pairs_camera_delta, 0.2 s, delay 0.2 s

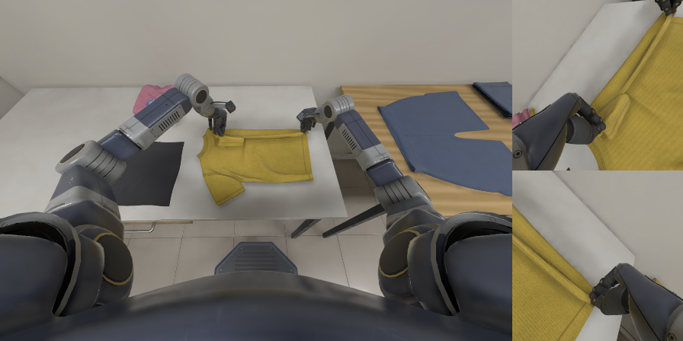R 213 -181 758, 0 50 87, -21 -85 49, 0, tips 15 42 124, 22 48 125, 6 50 126, -13 47 122, -27 49 109. L -145 -151 696, -8 69 72, -29 67 -68, 0, tips 12 -47 122, 21 -46 124, 4 -54 127, -13 -47 121, -28 -49 110. Base. Head 0 60. Camera 1413, 0 -50 -87

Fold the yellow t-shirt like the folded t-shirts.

R: position x=+0 y=+14 z=+1 grip=+1 thumb thumb_x=+5 thumb_y=+35 thumb_z=-19 index index_x=-4 index_y=-19 index_z=-10 middle middle_x=-1 middle_y=-11 middle_z=-6 little little_x=+0 little_y=+0 little_z=+0 | L: position x=+1 y=+34 z=+3 rotation rx=-3.3 ry=-0.8 rz=+0.4 thumb thumb_x=+8 thumb_y=-28 thumb_z=-16 index index_x=-2 index_y=+16 index_z=-9 middle middle_x=+1 middle_y=+14 middle_z=-8 ring ring_x=+0 ring_y=-1 ring_z=+1 little little_x=+0 little_y=-1 little_z=+0 | head pan=+0.1 tilt=-0.1
